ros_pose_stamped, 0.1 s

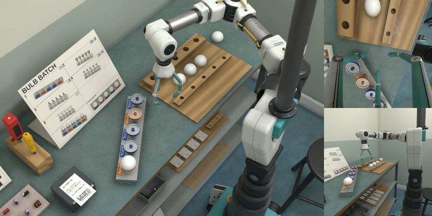R 485 -40 108, 0 1 -100, -90 43 0, 73, tips 0 -43 200, 37 22 199, -37 21 199. Base. Camera -160 900 1488, 35 -50 -79, -82 -57 0
pose: {position: {x: 0.4848, y: -0.0398, z: 0.1076}, orientation: {x: -0.536, y: 0.844, z: 0.003, w: 0.001}}
gripper: {position: 0.0728}
thumb: {thumb_x: 0.0000, thumb_y: -0.0430, thumb_z: 0.1995}
index: {index_x: 0.0367, index_y: 0.0216, index_z: 0.1989}
middle: {middle_x: -0.0371, middle_y: 0.0214, middle_z: 0.1992}
base: {forward: 0.0000, left: 0.0000, turn_left: 0.000}

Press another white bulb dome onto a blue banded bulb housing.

pose: {position: {x: 0.4977, y: -0.1046, z: 0.1016}, orientation: {x: -0.491, y: 0.871, z: 0.001, w: -0.001}}
gripper: {position: 0.0731}
thumb: {thumb_x: 0.0000, thumb_y: -0.0425, thumb_z: 0.1991}
index: {index_x: 0.0373, index_y: 0.0220, index_z: 0.1989}
middle: {middle_x: -0.0378, middle_y: 0.0221, middle_z: 0.1992}
